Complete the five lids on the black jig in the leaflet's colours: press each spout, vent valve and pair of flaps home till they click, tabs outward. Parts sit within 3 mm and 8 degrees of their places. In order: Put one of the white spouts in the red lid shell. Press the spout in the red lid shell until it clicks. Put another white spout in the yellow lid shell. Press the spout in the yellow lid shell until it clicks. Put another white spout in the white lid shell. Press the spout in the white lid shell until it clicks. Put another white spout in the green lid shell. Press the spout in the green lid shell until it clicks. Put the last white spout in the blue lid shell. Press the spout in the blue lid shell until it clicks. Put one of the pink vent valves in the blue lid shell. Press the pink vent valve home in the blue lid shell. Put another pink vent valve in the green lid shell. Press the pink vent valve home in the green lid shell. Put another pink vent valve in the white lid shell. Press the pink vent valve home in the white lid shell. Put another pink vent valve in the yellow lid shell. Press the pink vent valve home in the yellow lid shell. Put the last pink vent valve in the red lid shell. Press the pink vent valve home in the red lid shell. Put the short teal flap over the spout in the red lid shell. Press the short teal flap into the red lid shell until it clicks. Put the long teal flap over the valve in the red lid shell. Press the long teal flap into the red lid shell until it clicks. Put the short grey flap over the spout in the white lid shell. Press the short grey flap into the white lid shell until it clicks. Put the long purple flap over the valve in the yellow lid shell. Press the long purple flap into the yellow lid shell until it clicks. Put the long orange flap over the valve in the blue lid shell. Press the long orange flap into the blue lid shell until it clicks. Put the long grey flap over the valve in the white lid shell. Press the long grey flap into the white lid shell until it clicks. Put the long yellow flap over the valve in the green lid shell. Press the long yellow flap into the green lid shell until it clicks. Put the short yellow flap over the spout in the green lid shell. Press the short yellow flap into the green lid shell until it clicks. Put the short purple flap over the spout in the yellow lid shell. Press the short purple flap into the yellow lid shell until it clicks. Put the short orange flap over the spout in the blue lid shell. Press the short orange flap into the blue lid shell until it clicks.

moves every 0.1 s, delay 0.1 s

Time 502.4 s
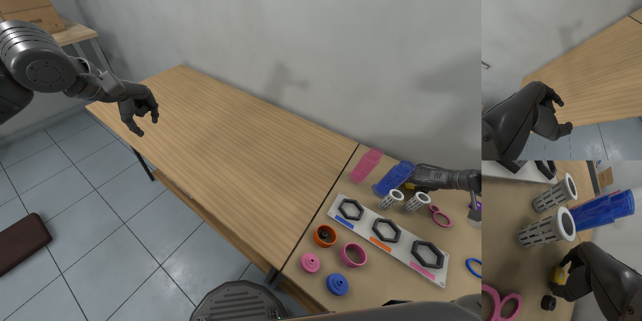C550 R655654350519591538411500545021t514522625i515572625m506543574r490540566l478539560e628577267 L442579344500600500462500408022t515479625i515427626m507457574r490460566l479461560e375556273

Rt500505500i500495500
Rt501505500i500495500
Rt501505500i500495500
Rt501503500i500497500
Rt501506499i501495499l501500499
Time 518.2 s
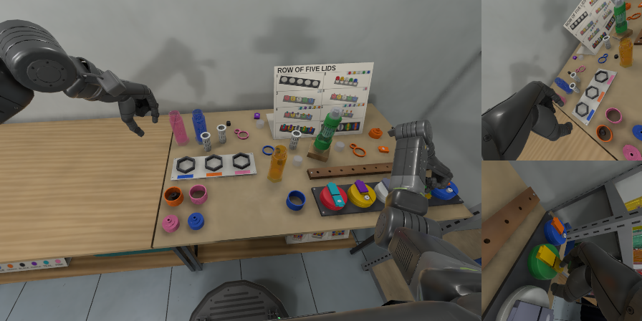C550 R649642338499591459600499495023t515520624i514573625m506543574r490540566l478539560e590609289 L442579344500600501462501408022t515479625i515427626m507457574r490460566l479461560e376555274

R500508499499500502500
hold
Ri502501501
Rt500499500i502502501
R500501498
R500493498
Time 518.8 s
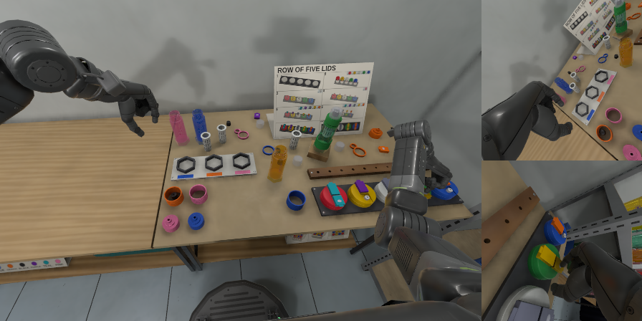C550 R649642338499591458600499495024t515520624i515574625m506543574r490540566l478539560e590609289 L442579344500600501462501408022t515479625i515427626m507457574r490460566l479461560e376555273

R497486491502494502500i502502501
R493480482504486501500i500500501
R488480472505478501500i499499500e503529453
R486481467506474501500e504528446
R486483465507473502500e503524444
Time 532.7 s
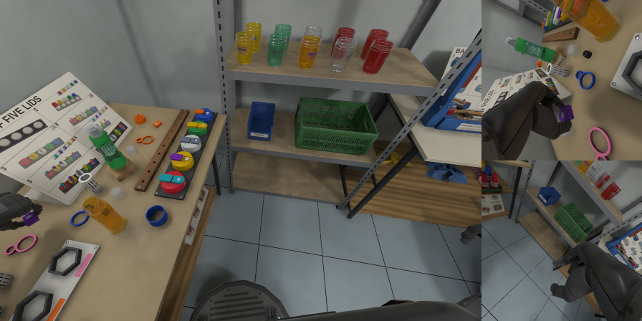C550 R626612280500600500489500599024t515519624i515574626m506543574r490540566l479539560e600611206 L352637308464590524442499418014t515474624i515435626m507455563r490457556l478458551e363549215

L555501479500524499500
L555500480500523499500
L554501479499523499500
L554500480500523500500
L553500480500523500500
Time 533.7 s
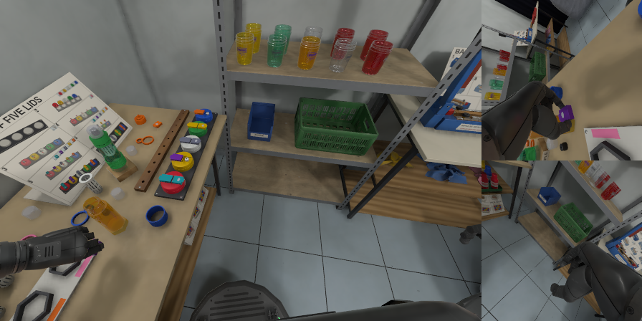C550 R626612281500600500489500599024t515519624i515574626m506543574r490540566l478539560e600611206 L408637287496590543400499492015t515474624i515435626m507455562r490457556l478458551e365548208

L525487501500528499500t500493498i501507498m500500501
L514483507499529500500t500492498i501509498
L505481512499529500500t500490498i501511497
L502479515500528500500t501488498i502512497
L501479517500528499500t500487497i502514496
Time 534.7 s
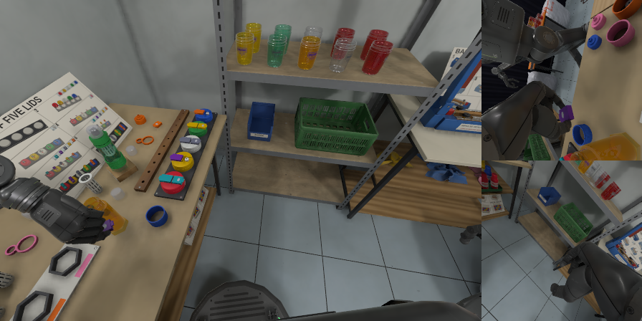C550 R626612280500600500489500599024t515519624i515574626m506543574r490540566l478539560e600611206 L415618298533590528436500577014t515474624i516435625m507455562r490457556l478458551e363557236

L501479517499529501500
L501479517499528501500
L501481516500527500500
L502483514500524500500
L501487511500519500500
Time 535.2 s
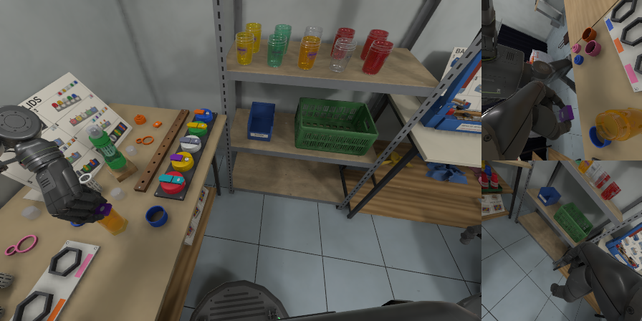C550 R626612280500600500489500599024t515519624i515574626m506543574r490540566l478539560e600611205 L416607305542590508482500598014t515474624i516435625m507455562r490457556l478458551e367559255

L501490508500513501500e507495520
L500494505500507501500t501488497i500512497
L500497503t501492498i500507498
L500500501499501500500t501494499i500506499m500500501r500500501l501500501
Lm500501502r500501501
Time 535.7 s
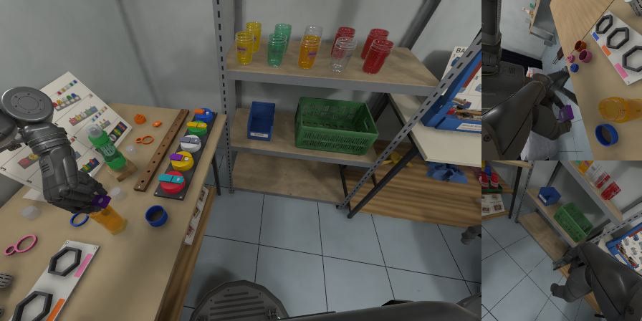C550 R626612280500600500489500599024t515519624i515574626m506543574r490540566l478539560e600611206 L416605306542591504492500600015t515474624i515434625m507455562r490457556l478458551e368557261

hold
Lr500501501
hold
L499500501
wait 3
B502500500
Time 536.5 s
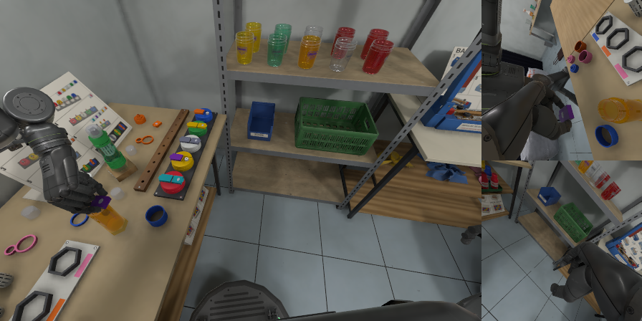C550 R626612280500600500489500599024t515519624i515574626m506543574r490540566l478539560e600611206 L416605306542591503492500600014t516475624i515434626m507456564r490458557l479458552e369557261

B507498500
B516495499
L500501503500500500500 B525493499
B534491500
B542488500
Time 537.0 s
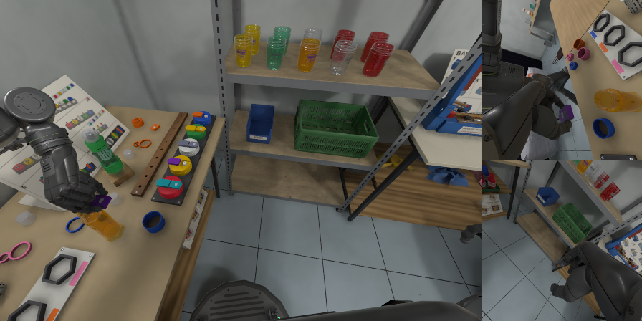C550 R626612281500600500489500599024t515519624i515574626m506543574r490540566l479539560e601611207 L416605307542591504492500600014t516474624i515434626m507456564r490458557l479458552e369558262

Lt499494499i501508498m499500501l500501501 B549486499
B554485499
B559484500
B564482500
B569481499
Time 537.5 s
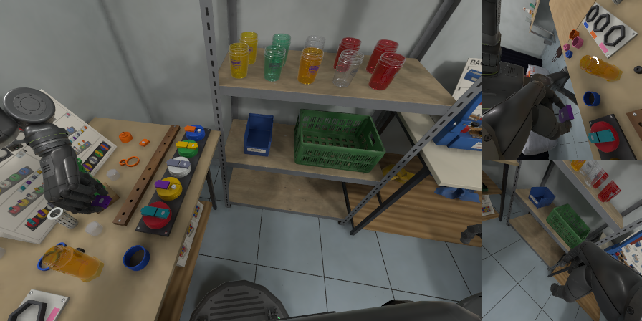C550 R626612281500600500489500599024t515519624i515574626m506543574r490540566l479539560e600611207 L416605307542591504492500600015t515475624i515435626m506456565r490458558l478459553e369558262

B570481499
B573480499
B572480499
B571480499
B568481499
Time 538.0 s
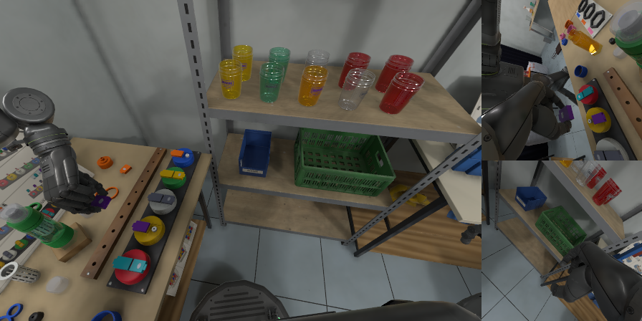C550 R626612280500600500489500599024t515519624i515574626m506543574r490540566l479539560e600611205 L416605306542591504492500600015t515475624i515435626m506456565r490458558l478459553e368557260

B565482499
B561483499
B555484500
B550486500
B542489500
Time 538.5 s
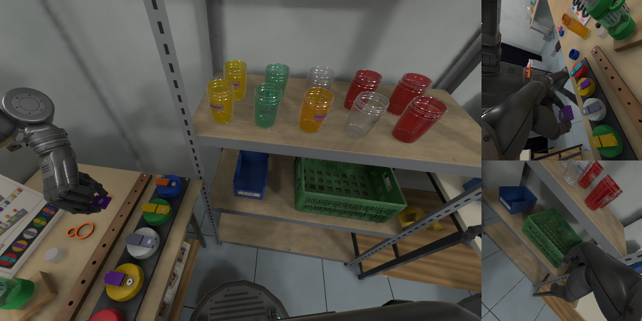C550 R626612280500600500489500599024t515519624i515574626m506543574r490540566l478539560e600611204 L416605306542591503492500600015t515475624i515435626m506456565r490458558l478459553e368557259

B535491499
B527492500
B517495500
B508498500
hold
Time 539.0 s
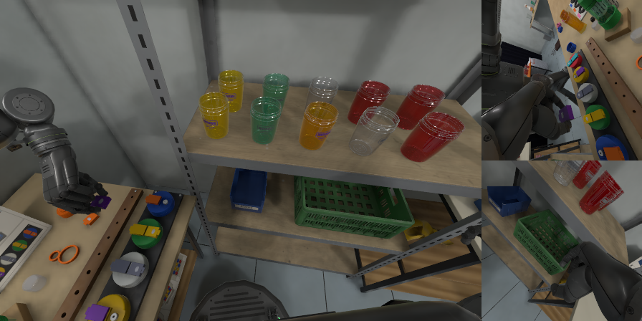C550 R626612280500600500489500599024t515519624i515574626m506543574r490540566l478539560e600611204 L416605305542591503492500600015t515475624i515435626m506456565r490458558l478459553e368557259

hold
hold
hold
hold
L502504495
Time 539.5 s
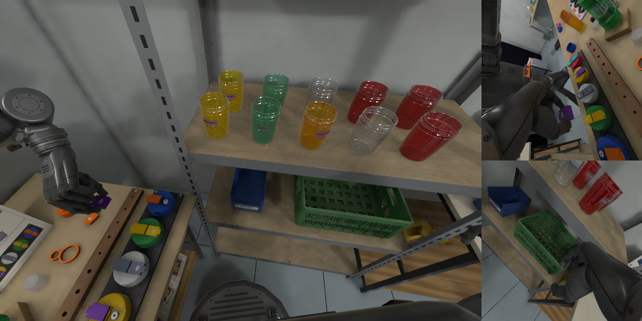C550 R626612280500600500489500599024t515519624i515574626m506543574r490540566l478539560e600611206 L416605306542591504492500600015t515475624i515435626m506456565r490458558l478459553e368557260

L505510485
L509518472
L512524462
L514528455
L515529454t500491498i501508498
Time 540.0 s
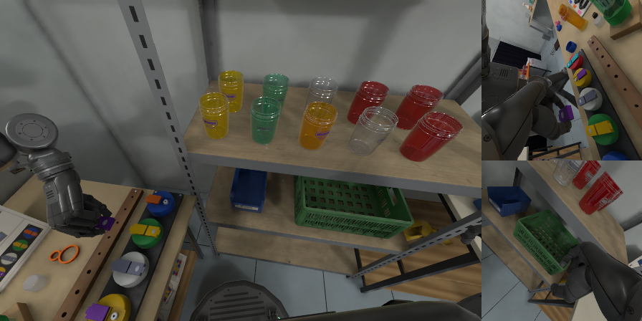C550 R626612280500600500489500599024t515519624i515574626m506543574r490540566l478539560e600611206 L422616289542591504492499600015t515475624i515435626m506456565r490458558l478459553e365559250

L515529454t501490498i502510498m500499499r499499499l500499499
L515529454t501488497i502511497
L515529454t501487497i502513496
L515529455t501486497i502514496m500500499r500499499
L513526458i502515496l500500499
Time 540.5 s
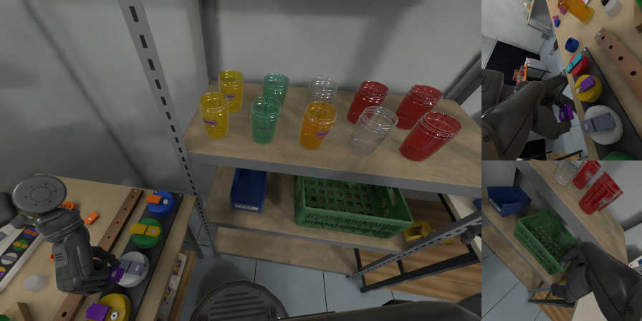C550 R626612280500600500489500599024t515519624i515574626m506543574r490540566l478539560e600611206 L429630268542591504492499600014t515474624i515435626m506455563r490457557l478458552e363561237

L512522464
L508515475t501486496
L505510484
L502505493499499500500
Lt501491498i501510497
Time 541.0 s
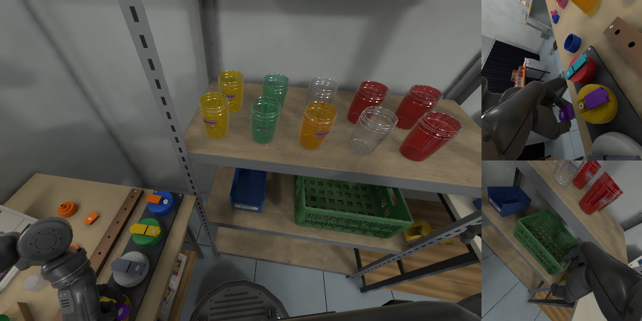C550 R626612280500600500489500599024t515519624i515574626m506543574r490540566l478539560e600611206 L433638255542591504491500600014t515474624i515435626m506455563r490457556l478458551e363561233

Lt501494499i501507498l501500500
Lm500500501r500501501l501500501
Lm500500502
L497500501500502500500
L492501500500504500500
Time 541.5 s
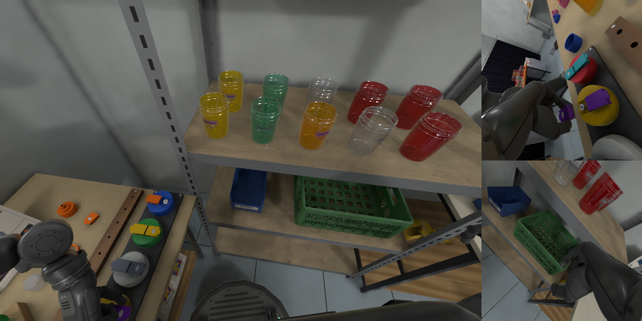C550 R626612280500600500489500599024t515519624i515574626m506543574r490540566l478539560e600611206 L432638255542591503492500600015t515475624i515435626m506456564r490457557l478459552e363561233

L488502499500505500500
L488502498500505500500
L491505499500504500500
L495508500
L498511501
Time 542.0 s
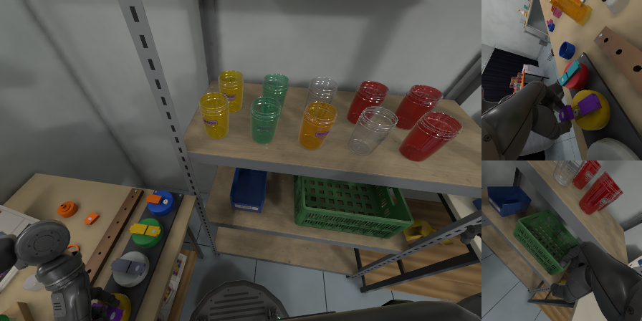C550 R626612280500600500489500599024t515519624i515574626m506543574r490540566l478539560e600611206 L428640254542591500499500600015t515475624i515435626m506455565r490457557l478459552e362561232

L500511501
L500509501
L500506501
hold
L498501501
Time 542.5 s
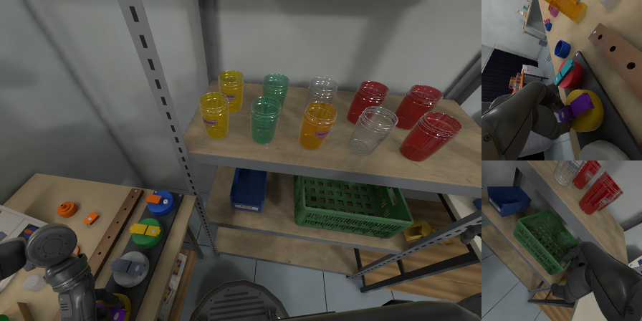C550 R626612280500600500489500599024t515519624i515574626m506543574r490540566l478539560e600611206 L428644254542591500499500600015t515475624i515435626m506455565r490457557l478459552e363562234

Lt500496499i500503499
L498501501t501500500i501500500
Lt500501500i500499500
Lt500502500i500498500
Lt500502500i500498500
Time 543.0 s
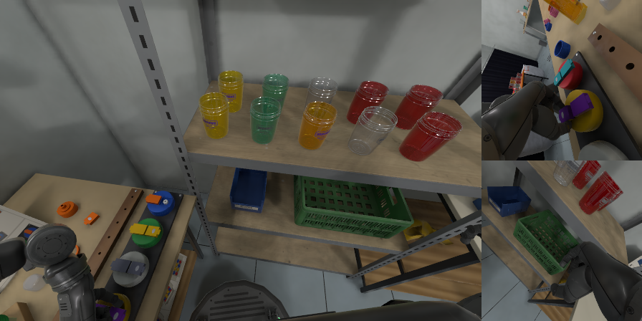C550 R626612280500600500489500599024t515519624i515574626m506543574r490540566l478539560e600611206 L427644254542591500499500600017t515476624i515433625m506455565r490457557l478459552e363562233

Lt500503500i500497500
Lt501506500i500492500m500501503r500500502l500501501
Lt501506500i500491500m500501505l500500503
Lt501505500i500492500m500500504r500503504l500501504
Li500498500m500500506r500503504
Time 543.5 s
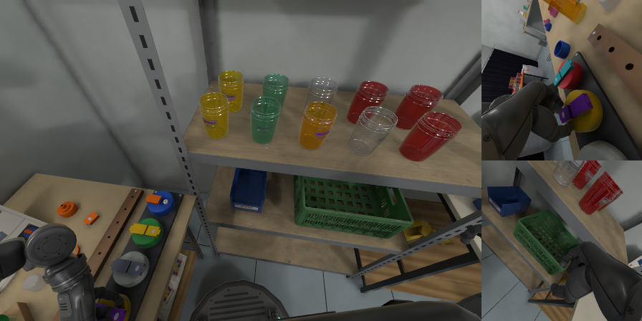C550 R626612280500600500489500599024t515519624i515574626m506543574r490540566l479539560e600611206 L427644254542591500499500600026t514481624i515425625m506456569r490458560l478459555e363562233

Li500502500r500501503
Lr500500502l500500502
Lt502502501m500500502r500500502
Lm500500501r500500502
Lr500500502l501500501
L500499501r500500502
L500492501t503501500
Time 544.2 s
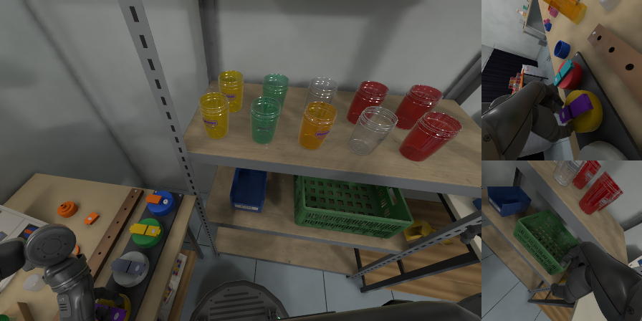C550 R626612280500600500489500599024t515519624i515574626m506543574r490540566l478539560e600611206 L427644254542591501499500600026t514482625i515426625m506457574r490460565l478460558e363562233

L500485503l500501501
L500486509t500498500
L501493516t499497500e500499510
L501500518t498497500
L500503515l501500501
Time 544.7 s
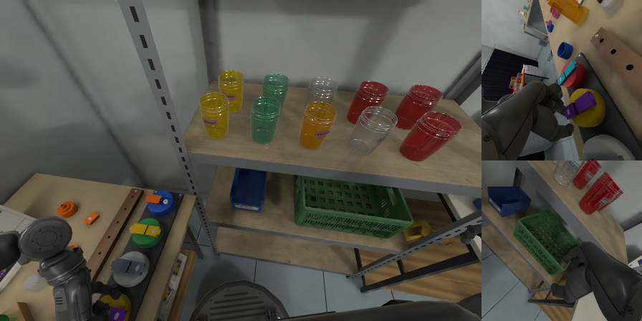C550 R626612280500600500489500599024t515519624i515574626m506543574r490540566l479539560e600611206 L427640259542591501499500600024t516481625i515426625m506457574r490460566l478461559e363561236

L500506508
L500508503
L499506501
L498503501
L498503502
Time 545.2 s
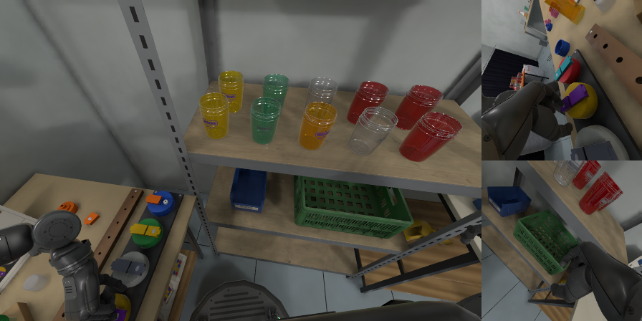C550 R626612280500600500489500599024t515519624i515574626m506543574r490540566l478539560e600611206 L427642261542591500499501600023t515480625i515427625m506457574r490460566l479461560e363563238

hold
L498502502i501500501
L498503501
L498505501
L499508501
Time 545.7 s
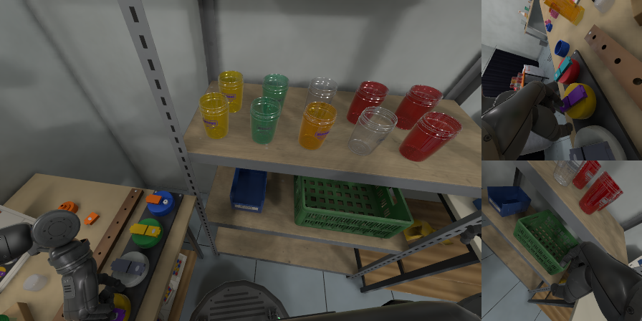C550 R626612280500600500489500599024t515519624i515574626m506543574r490540566l478539560e600611206 L426642261543590500499501600023t515480625i514427625m506457574r490460566l479461560e363563238

L499509501
Li502499501
hold
hold
L499500502
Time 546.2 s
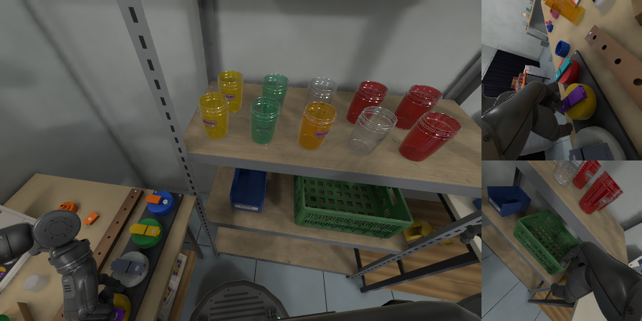C550 R626612280500600500489500599024t515519624i515574626m506543574r490540566l478539560e600611206 L426642261543590498499502600023t515480625i514428625m506457574r490460566l479461560e363563238

L497493504503499501500
L489489514502493503500i502499501
L480489527501486506500i500501500
L471494539499480508500i499501499
L467498545498477509500
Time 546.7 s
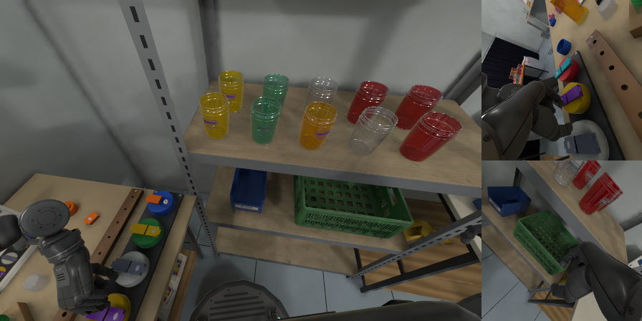C550 R626612280500600500489500599024t515519624i515574626m506543574r490540566l478539560e600611206 L419639270536593506482500598023t515480625i516427626m506457574r490460566l479461560e363561236

L466499548497475509500
L466499548497475509500
L466499548496475509500
L465499548496475509500e504502523
L466499548495475508500
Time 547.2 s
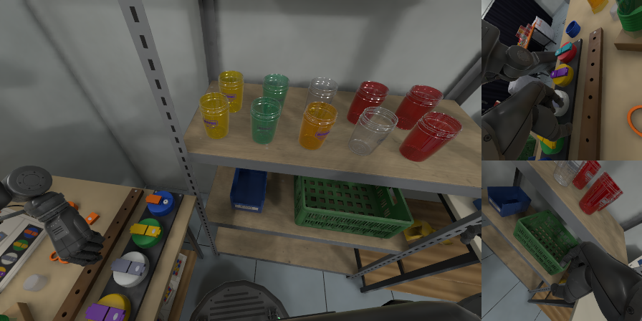C550 R626612280500600500489500599024t515519624i515574626m506543574r490540566l478539560e600611206 L401639294517598511442501581023t515480625i515427625m506457574r490460566l479461560e364562244

L466499549494475508500
L466500549493475507500
L467501548493476506500
L470504542494479505500
L475508535495483504500
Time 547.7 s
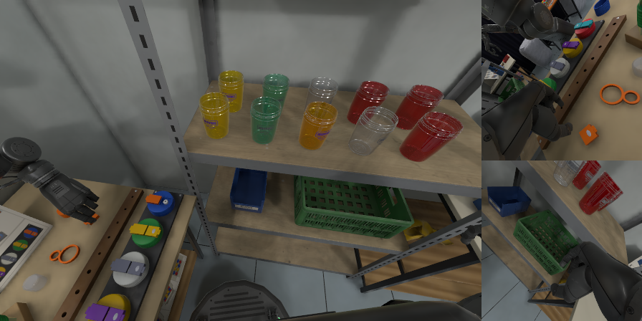C550 R626612280500600500489500599024t515519624i515574626m506543574r490540566l479539560e600611205 L382639319503600502412501547023t515480625i515427625m506457574r490460566l479461560e370566261

L484513522496489503500
L493515511
hold
L500504501
hold
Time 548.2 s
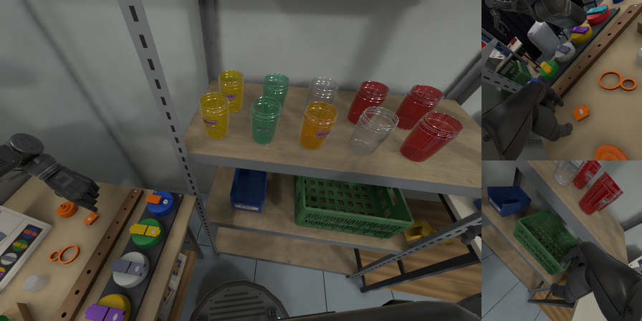C550 R626612280500600500489500599024t515519624i515574626m506543574r490540566l478539560e600611205 L379644323501600500409501541023t515480625i515427625m506457574r490460566l479461560e374570268

hold
hold
L499505496
L497511491500501501500
L496518487500502501500e497502493
L496522487e499504495
